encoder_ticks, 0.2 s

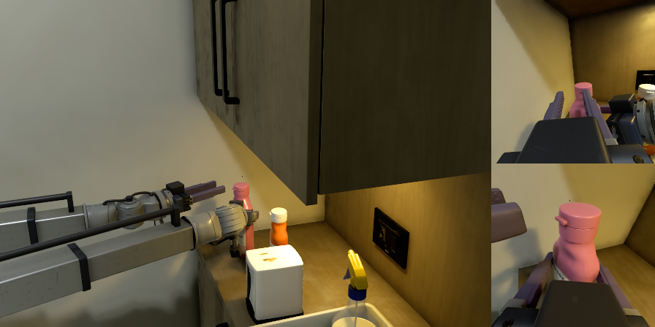R joints -18 189 214 63 -51 -72, 906 282 116, 39 85 -36, 91 -41 0, 63. L joints 2 71 87 -95 -17 95, 833 271 207, 95 32 2, 32 -95 0, 32. Torso joints 502. Camera 539 -1026 744, 26 90 -34, 96 -28 -2
1842,189,214,2761,1469,1231,63,2075,71,87,967,1860,3124,32,502

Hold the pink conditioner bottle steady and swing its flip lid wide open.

1842,189,214,2762,1469,1231,53,2081,76,91,1073,1865,3026,32,502
